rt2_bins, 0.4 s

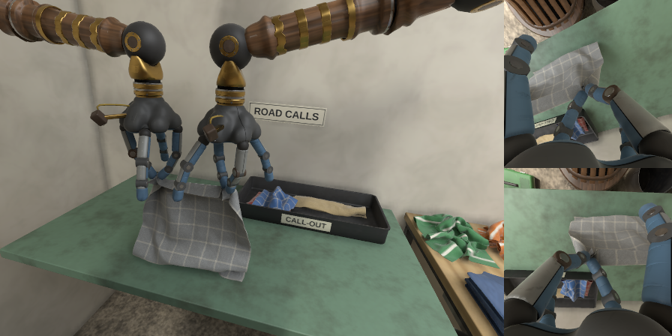R 449 -22 239, -1 0 -100, 68 74 -1, 0, tips 0 -8 179, 115 0 177, 0 11 180, -115 0 177. L 449 167 239, 0 0 -100, -38 92 0, 0, tips 0 6 179, 116 0 177, 1 -14 180, -115 0 177. Base. Camera -42 -196 485, 90 22 -36, 26 -96 6

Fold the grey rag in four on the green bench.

0 156 128 102 128 128 128 255 128 128 128 128 128 128 128 128 128 128 128 128 156 128 103 128 128 128 255 128 128 128 128 128 128 128 128 128 128 128 128 128 128 128
